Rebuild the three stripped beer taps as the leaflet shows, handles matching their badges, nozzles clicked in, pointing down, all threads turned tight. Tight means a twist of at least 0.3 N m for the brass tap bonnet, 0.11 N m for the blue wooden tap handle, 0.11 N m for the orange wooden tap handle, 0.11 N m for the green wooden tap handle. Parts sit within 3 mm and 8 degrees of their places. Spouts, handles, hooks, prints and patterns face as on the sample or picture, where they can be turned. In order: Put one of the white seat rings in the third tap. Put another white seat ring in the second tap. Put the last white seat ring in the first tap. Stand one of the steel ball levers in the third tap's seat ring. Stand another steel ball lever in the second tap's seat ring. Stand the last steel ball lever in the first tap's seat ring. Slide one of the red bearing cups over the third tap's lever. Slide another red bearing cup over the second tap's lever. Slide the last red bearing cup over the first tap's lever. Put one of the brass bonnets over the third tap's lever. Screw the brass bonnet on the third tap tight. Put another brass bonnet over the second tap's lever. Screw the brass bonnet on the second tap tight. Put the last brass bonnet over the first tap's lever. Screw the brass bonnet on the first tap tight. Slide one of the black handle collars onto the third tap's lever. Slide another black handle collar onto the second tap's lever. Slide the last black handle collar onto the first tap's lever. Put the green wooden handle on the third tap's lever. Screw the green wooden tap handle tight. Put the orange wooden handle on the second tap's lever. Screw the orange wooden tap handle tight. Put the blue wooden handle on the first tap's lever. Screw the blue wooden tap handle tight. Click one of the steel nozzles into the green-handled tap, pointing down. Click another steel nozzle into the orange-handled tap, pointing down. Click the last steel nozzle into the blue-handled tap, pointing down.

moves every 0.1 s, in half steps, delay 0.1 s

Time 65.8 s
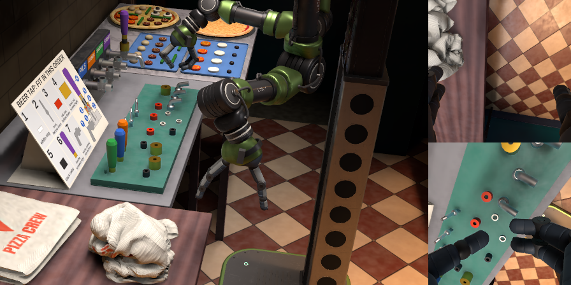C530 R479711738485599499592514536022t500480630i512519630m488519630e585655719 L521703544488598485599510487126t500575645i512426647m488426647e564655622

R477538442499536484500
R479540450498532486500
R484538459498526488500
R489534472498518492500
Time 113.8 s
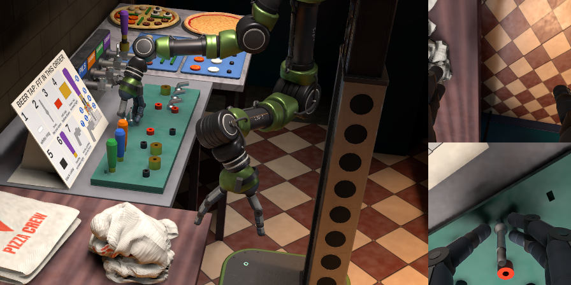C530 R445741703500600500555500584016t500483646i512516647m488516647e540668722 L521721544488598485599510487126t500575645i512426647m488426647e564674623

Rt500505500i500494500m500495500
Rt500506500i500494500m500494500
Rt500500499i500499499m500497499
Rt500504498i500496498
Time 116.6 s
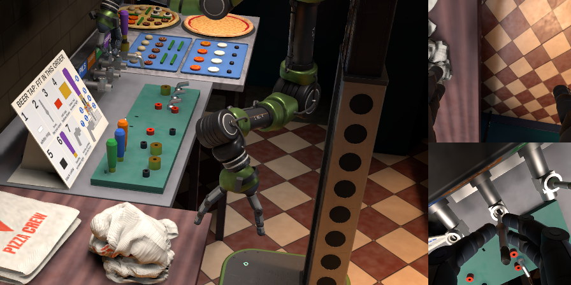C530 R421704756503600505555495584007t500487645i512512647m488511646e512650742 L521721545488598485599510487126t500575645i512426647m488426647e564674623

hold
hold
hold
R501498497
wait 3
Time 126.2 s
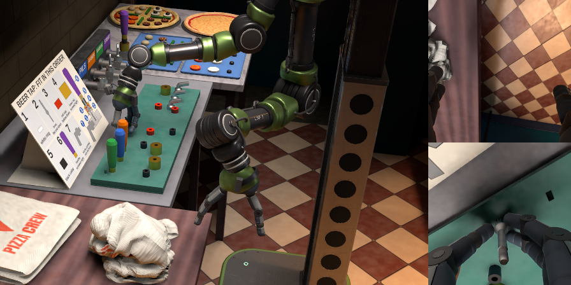C530 R443741686500600501555499584010t500486646i512512647m488513647e535666716 L521722544488598485599510487126t500575645i512426647m488426647e564674623

Rt500500499i500499499m500495500
Rt500503499i500497499m500499500
Rt500506497i500494497m500497498
hold
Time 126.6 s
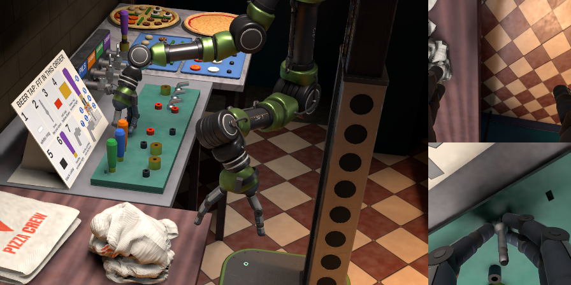C530 R443741686500600501555499584008t500486646i512512647m488511647e535666716 L521722544488598485599510487126t500575645i512426647m488426647e564674623

R502492499t500505498i500495498
R502482499
R501464502t500504499
R499444504
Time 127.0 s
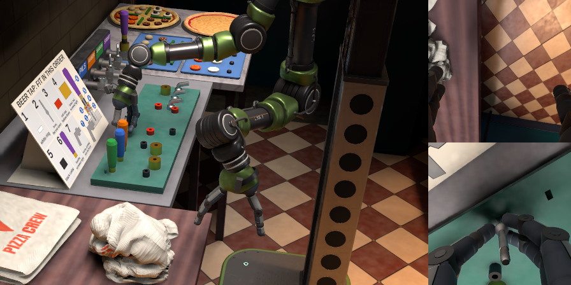C530 R443738686500600501555499584007t500487645i512511647m488511646e536667716 L521722544488598485599510487126t500575645i512426647m488426647e564674623

R493426517
R484416535
R471414558t500505498
R460418576502500499500t500506498i500495498
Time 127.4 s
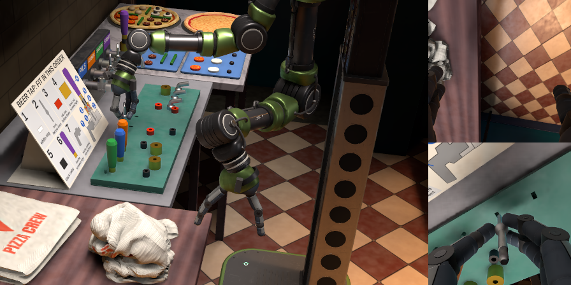C530 R440725690500600501555500584007t500487646i512511647m488511646e535666718 L521722544488598485599510487126t500575645i512426647m488426647e564674623

R454426591i500494498
R452432598503500497500
R451438600503500497500m500497499
R449444603
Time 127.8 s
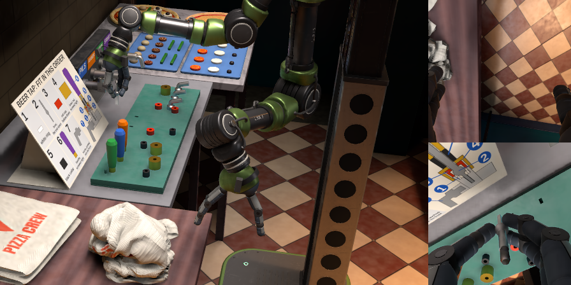C530 R432713706501600502555498584007t500487645i512512647m488511646e527663722 L521722544488598485599510487126t500575645i512426647m488426647e564674623

R448450603504500499500
R449456601504500499500
R453462593504500499500
R461472580504502499500
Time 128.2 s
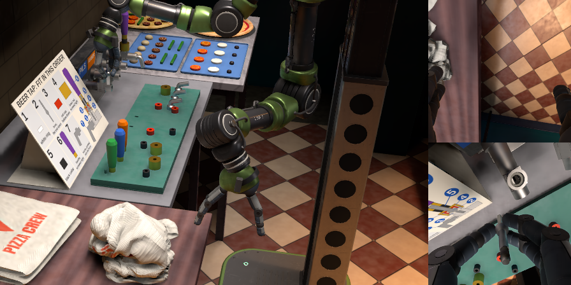C530 R422705724502600504555496584007t500487645i512512647m488511646e517656728 L521721544488598485599510487126t500575645i512426647m488426647e564674623

R470482562
R480492542502500499500
R489498525
hold
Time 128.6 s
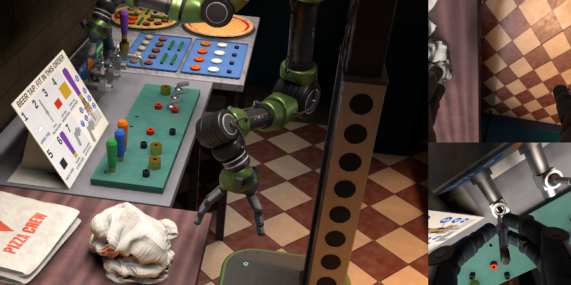C530 R418704733503600505555495583007t500487645i512512647m488511646e512651732 L521721545488598485599510487126t500575645i512426647m488426647e564674623

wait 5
R504498499
hold
hold
R502498499
hold
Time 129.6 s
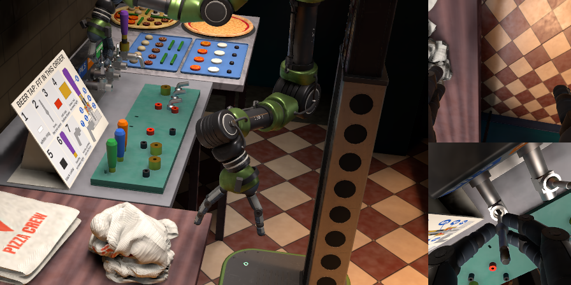C530 R418704733503600505555495583007t500487645i512512647m488511646e512651732 L521721544488598485599510487126t500575645i512426647m488426647e564674623

hold
R502504499501500502500
R502510499502500506500
R502516499
R504518499
R503514501
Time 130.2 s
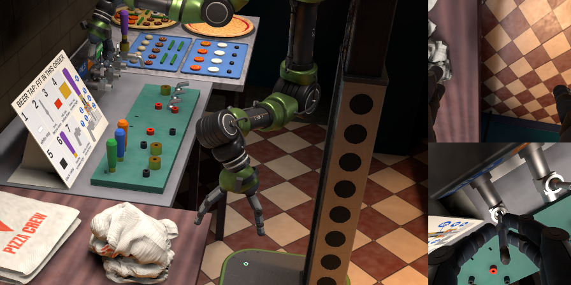C530 R418706733500600506555495583007t500487645i512512647m488511646e513652732 L521721544488598485599510487126t500575645i512426647m488426647e564674623

R503510501
R503504501
hold
hold
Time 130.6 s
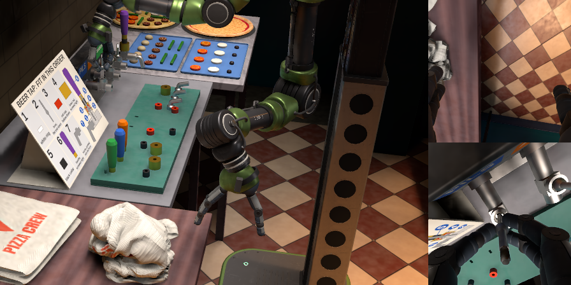C530 R418708733500600506555495583007t500487645i512512647m488511646e513653732 L521721545488598485599510487126t500575645i512426647m488426647e564674623

hold
R502504499
R502512499
R502520499
R503522501
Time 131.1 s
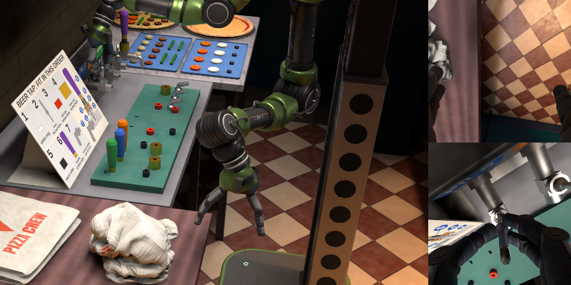C530 R418709733500600506555495583007t500487645i512512647m488511646e513653732 L521721544488598485599510487126t500575645i512426647m488426647e564674623

R503522501
R503518501
R503514501
R502510499
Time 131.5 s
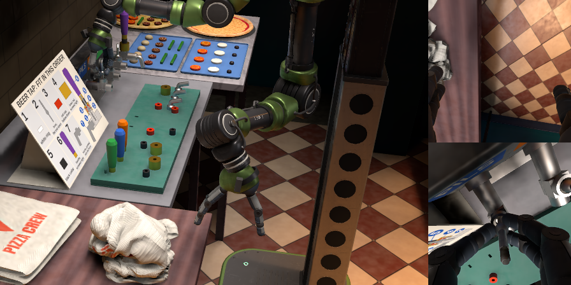C530 R418713733500600506555495583007t500487645i512512647m488511646e513652732 L521721545488598485599510487126t500575645i512426647m488426647e564674623

hold
hold
hold
Rt500504498i500495498m500498499
Rt500501500i500498500m500499500
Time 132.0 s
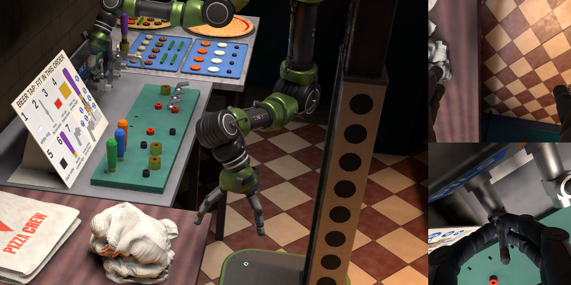C530 R418714733500600506555495583007t500487645i512512647m488511646e513652732 L521721544488598485599510487126t500575645i512426647m488426647e564674623

Rt500499500i500501500m500501500
R503496501t500498500i500502500m500502500
Rt500497500i500504500m500504500
Rt500496500i500505500m500505500
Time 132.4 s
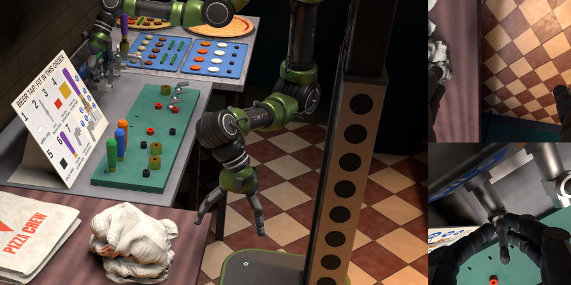C530 R418714733500600506555495583011t500485646i512514647m488513646e513652732 L521721544488598485599510487126t500575645i512426647m488426647e564674623

Rt500488500i500512499m500512500
Ri500511499m500511500
hold
hold
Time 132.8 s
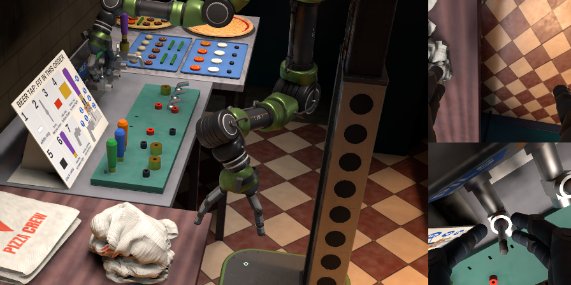C530 R418714733500600506555495583033t500474646i512524647m488524646e513652732 L521721544488598485599510487126t500575645i512426647m488426647e564674623

hold
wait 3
R504498501
R515498499
R531500498
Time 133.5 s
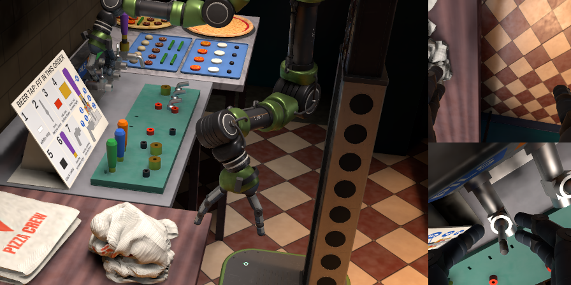C530 R418714733500600506555495583035t500473646i512526646m488525646e513653732 L521721544488598485599510487126t500575645i512426647m488426647e564674623

R560504497498496501500
R586512499498494501500
R609522506498488501500
R621530511497484499500
